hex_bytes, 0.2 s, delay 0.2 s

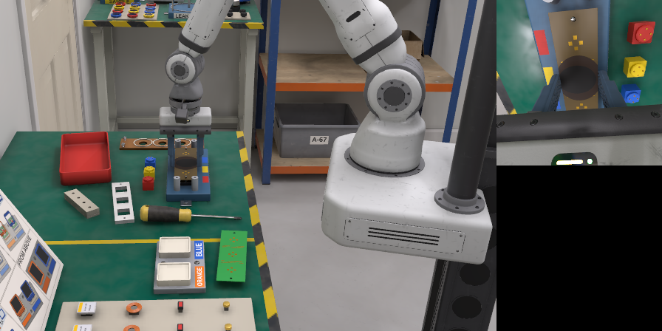R -117 648 1301, 0 100 0, -100 0 -9, 49. Base. Camera 691, 2 45 89, 100 -4 0

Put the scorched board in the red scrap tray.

78C9677347FF7FF7CA932800800800
